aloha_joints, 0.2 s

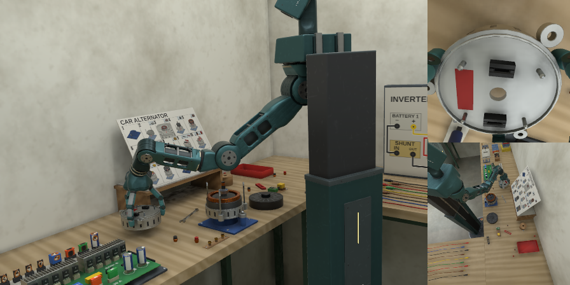R joints -74 48 59 -34 -85 -125, 294 537 67, 0 0 -100, -96 -27 0, 128, tips 0 -72 153, 62 36 153, -63 36 153. Torso joints 672. Base. Camera -1051 967 552, 86 -47 -18, -49 -87 -6
[-1.296, 0.837, 1.037, -0.585, -1.482, -2.182, 0.86, 0.000, -0.072, 0.153, 0.062, 0.036, 0.153, -0.063, 0.036, 0.153, 0.672, 0.000, 0.000, 0.000]

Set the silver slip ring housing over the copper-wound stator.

[-1.289, 0.847, 1.222, -0.530, -1.589, -2.382, 0.76, 0.000, -0.024, 0.149, 0.000, 0.000, 0.136, 0.000, 0.001, 0.138, 0.672, 0.000, 0.000, 0.001]
